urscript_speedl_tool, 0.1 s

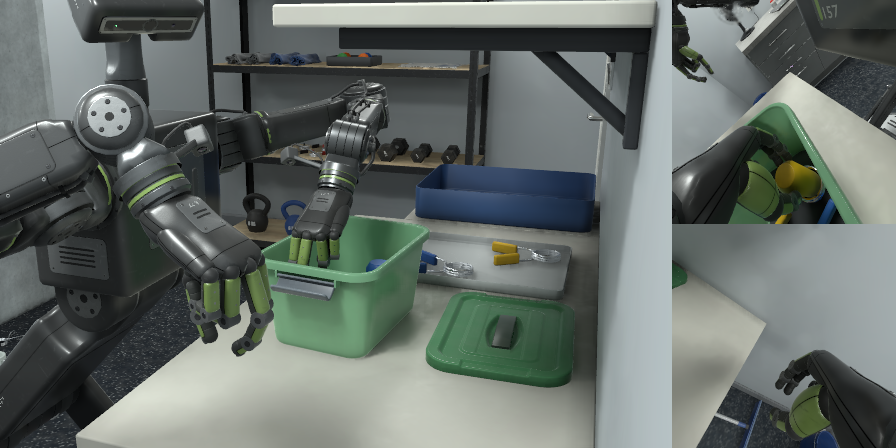R -106 291 626, 0 100 0, 90 1 -44, 24, tips 15 27 124, 23 66 126, 6 66 125, -10 40 66, -22 39 59. L -37 391 1061, 2 100 4, 44 -4 90, 40, tips 15 -18 125, 24 -72 126, 6 -73 126, -10 -42 56, -22 -42 51. Base. Camera 487, 0 28 96, 100 0 0

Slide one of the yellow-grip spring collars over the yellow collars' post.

speedl(in_tool([0.000, 0.000, 0.000, 0.00, 0.00, 0.00]), a=5) # right
rq_move(188) # right
set_thumb([0.000, 0.000, 0.000]) # right
set_index([0.000, 0.000, 0.000]) # right
set_middle([0.000, 0.000, 0.000]) # right
set_ring([0.000, 0.000, 0.000]) # right
set_little([0.000, 0.000, 0.000]) # right
speedl(in_tool([0.000, 0.000, 0.000, 0.00, 0.00, 0.00]), a=5) # left
rq_move(129) # left
set_thumb([-0.001, 0.030, 0.001]) # left
set_index([0.001, -0.038, 0.001]) # left
set_middle([0.000, -0.033, 0.001]) # left
set_ring([0.001, 0.006, 0.011]) # left
set_little([0.000, 0.000, 0.000]) # left
set_base([0.000, 0.000, 0.00])
